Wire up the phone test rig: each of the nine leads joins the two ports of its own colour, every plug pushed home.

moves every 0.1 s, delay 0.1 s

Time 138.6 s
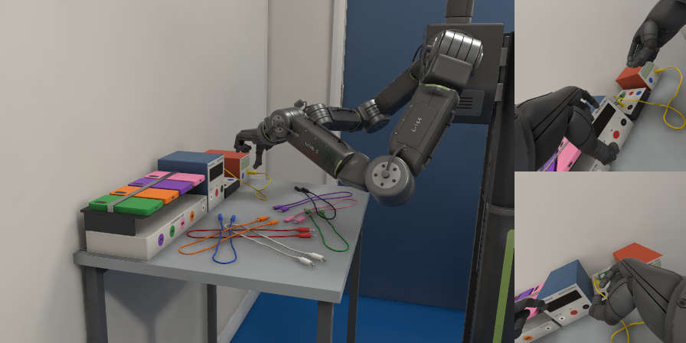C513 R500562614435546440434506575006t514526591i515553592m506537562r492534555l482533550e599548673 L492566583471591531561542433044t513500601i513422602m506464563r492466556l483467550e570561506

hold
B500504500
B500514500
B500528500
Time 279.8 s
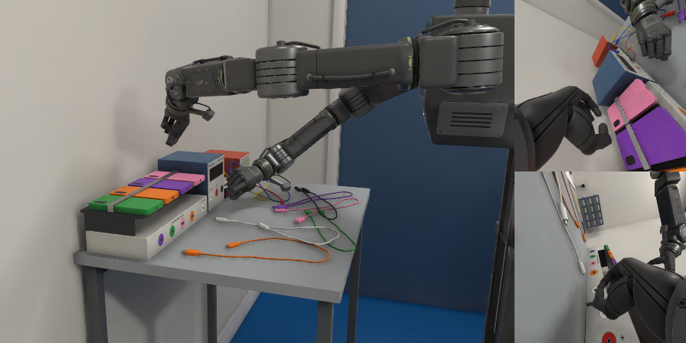C513 R482593577431571486474457414000t515537591i516546592m505537558r492533552l482533547e575526615 L445553557458591504491500400006t514474590i515448591m505464562r492466556l482467550e510504478

R498470474513501496500t500490500i500506500m500499503r500500502
R497465459518502494500t500490501i499506500m500500504
R498482451522503493500t500493500m500500502r500500502l500500501
R498508450523503492500t500497500m500501501l500500502
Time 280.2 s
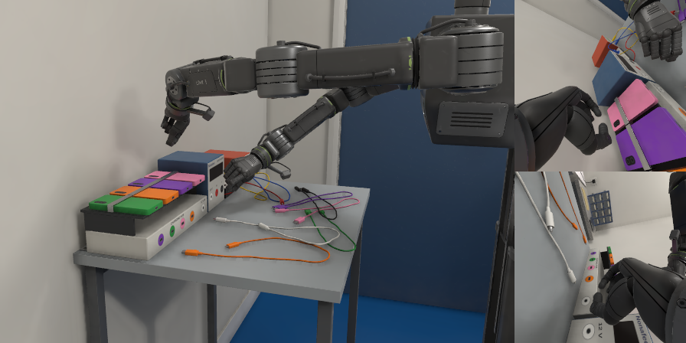C513 R480584566435576500469474408004t515527591i515552592m506536562r492533554l482533548e571516616 L446552557458591504491500400006t514474590i515448591m505464562r492466556l482467550e510503478

R499526459520502493500
R499528471515501495500
R500520484510501497500
R501510492
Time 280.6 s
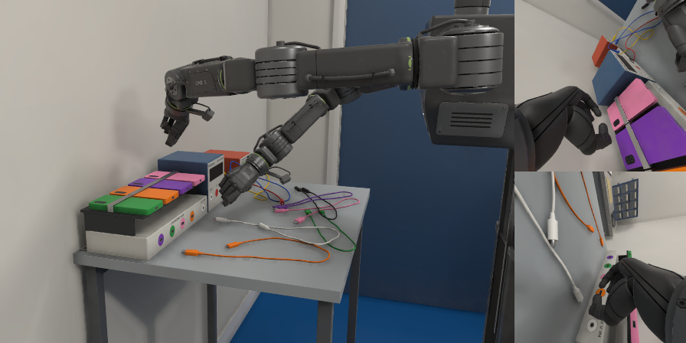C513 R480592556441579517467495406006t515526590i515553592m506537562r492533555l482533550e562517609 L445553557458591504491500400006t514474590i515448591m505464562r492466556l482467550e510504478

hold
hold
hold
R501508500
R501516501
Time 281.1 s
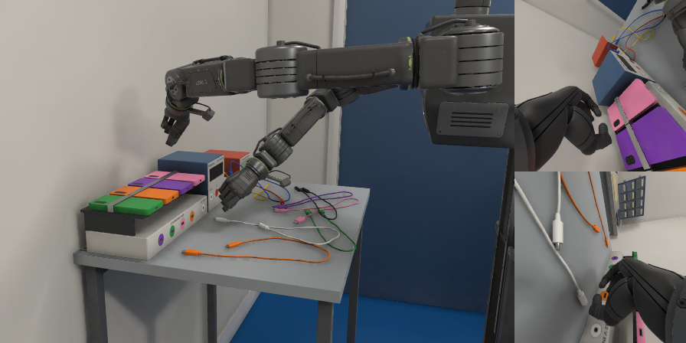C513 R480593555441579518466497406006t515526590i515553592m506537562r492533555l482533550e561518608 L445552557458591504491500400006t514474590i515448591m505464562r492466556l482467550e510503478

R502521501
R502521501
R502518500
R501513500
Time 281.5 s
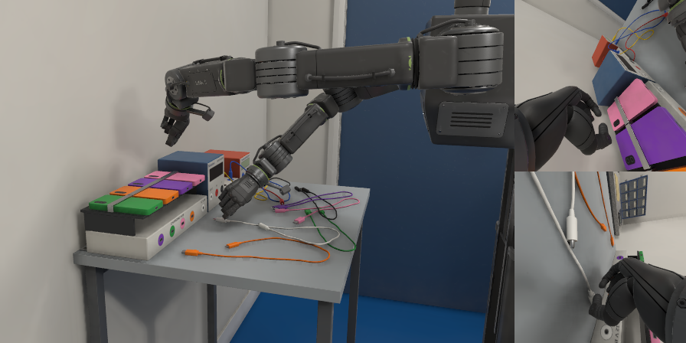C513 R480600556441579518466497406006t515526590i515553592m506537562r492533555l482533550e562524606 L445553557458591504491500400006t514474590i515448591m505464562r492466556l482467550e510503478

hold
hold
hold
Rt500503501i500497500
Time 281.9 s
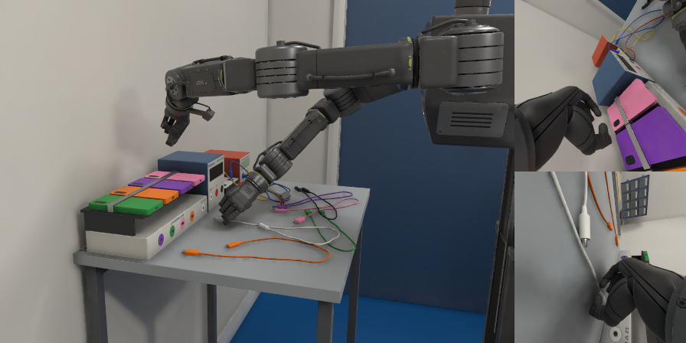C513 R480602556441579518466497406006t514527590i515553592m506537562r492533555l482533550e562525605 L446552557458591504491500400006t514474590i515448591m505464562r492466556l482467550e510503478

Rt501505500i501495500
hold
Rt501504500i501495500
Ri500495500
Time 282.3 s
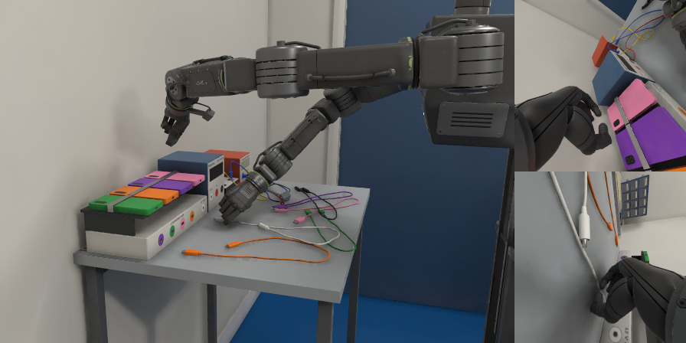C513 R480602555441579518466497406000t515531590i516548592m506537562r492533555l482533550e562525605 L445553557458591504491500400006t514474590i515448591m505464562r492466556l482467550e510504478

Rt500502500i501495500
Rt500498500i500499500
Rt500502498i500497498l501500499
Rt501504498i501495497m500500497r500500498l501500498
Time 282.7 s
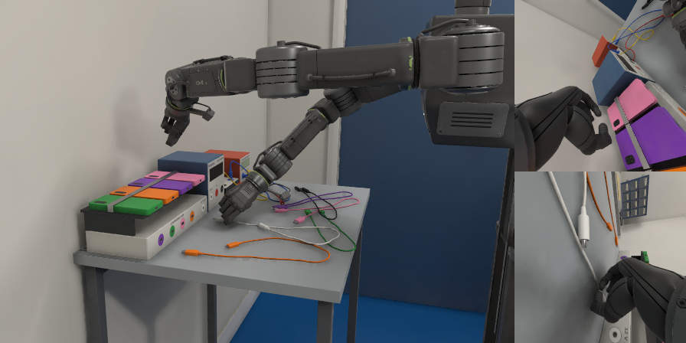C513 R480602556441579518466497406000t515531590i515547592m506537562r492533555l482533550e562525605 L445553557458591504491500400006t514474590i515448591m505464562r492466556l482467550e510504478

R501501500
Rr500500497l500500498
Rt500504498m500500497l500500498
Rr500500498
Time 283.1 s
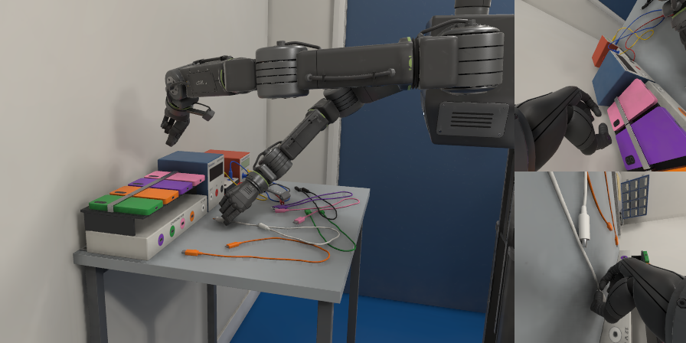C513 R480602556441579518466497406000t515532590i516547591m506537558r492533552l482533547e562525605 L446552557458591504491500400006t514474590i515448591m505464562r492466556l482467550e510504478

Rm500500497r500500498l500500498
hold
Rm500500497r499501498l500501498
hold
R501498500
R501495500
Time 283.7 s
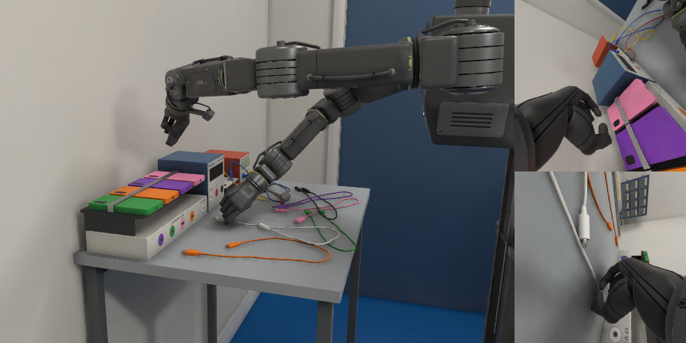C513 R480602556441579518466497406000t515532590i516547592m506537554r491534549l482534545e562525605 L445553557458591504491500400006t514474590i515448591m505464562r492466556l482467550e510504478

R504485501499500500500
R508471503496499501500t500502499i500496499m500500501r500501499
R515457508492499503500i500497499r500501500
R524446515486498505500m500500502r500501501l500500501
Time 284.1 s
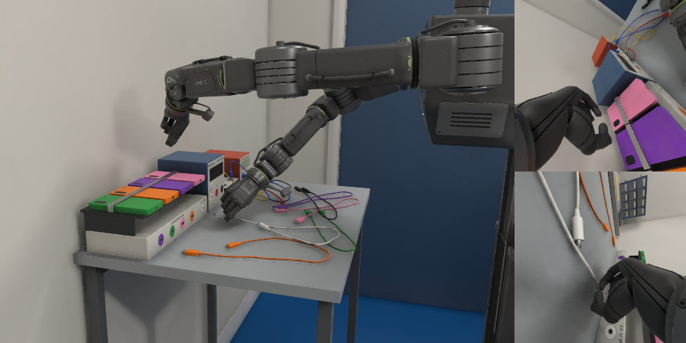C513 R482595557440579515467493406000t514531590i516546592m506537555r492535549l482534545e565520610 L445553557458591504491500400006t514474590i515448591m505464562r492466556l482467550e510503478

R525455526481498506500m500500502
R519478539478498507500t501503499i501497498
R507505545479498507500i501496498
R493525543481498506500t501504498
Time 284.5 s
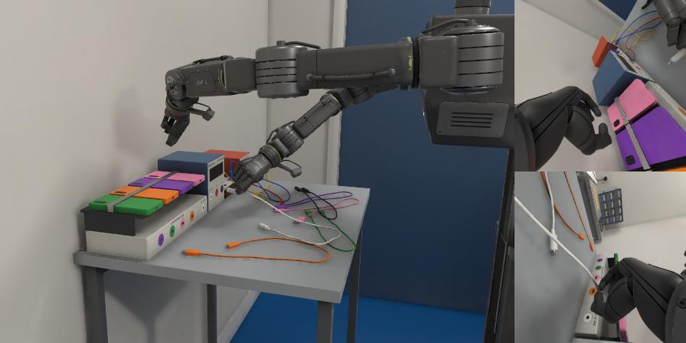C513 R488585567434575496470469410000t515531590i516546592m506537556r492535550l482534546e579520620 L446552557458591504491500400006t514474590i515448591m505464562r492466556l482467550e510504478

R484529533486498505500m500500499r500500499l501500499
R481522521491499503500t500503498i500497498
R484511512i500496498
R489504506499500501500t500503499i500497498
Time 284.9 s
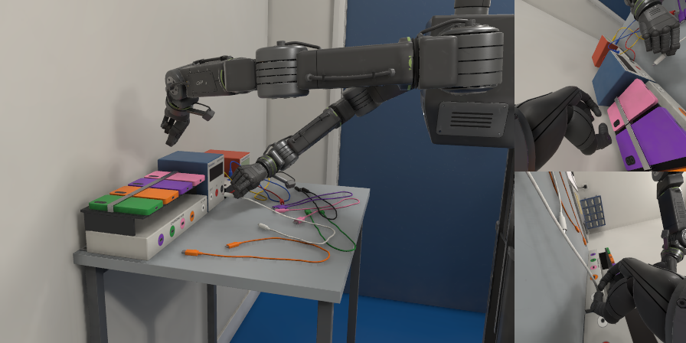C513 R482593576432571485473456414000t514531590i516546592m506537556r492535549l482534545e576528615 L445553557458591504491500400006t514474590i515448591m505464562r492466556l482467550e510504478

R493501502m500500501r500500501l500500501
R497499500
hold
hold
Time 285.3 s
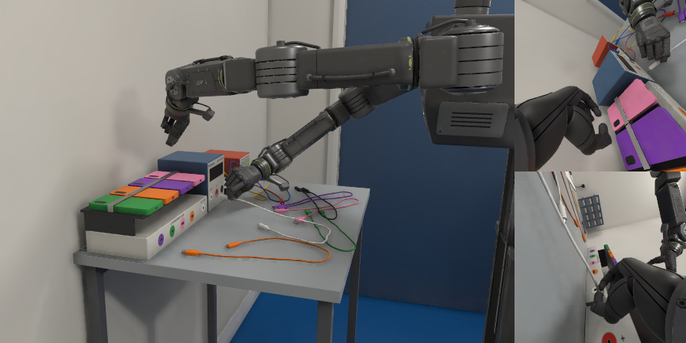C513 R480593577431571485474456414000t515531590i516546592m506537556r492535550l482534546e574528614 L445553557458591504491500400006t514474590i515448591m505464562r492466556l482467550e510503478

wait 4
R501499498
hold
hold
R499499499499499497500
R497500500498499494500
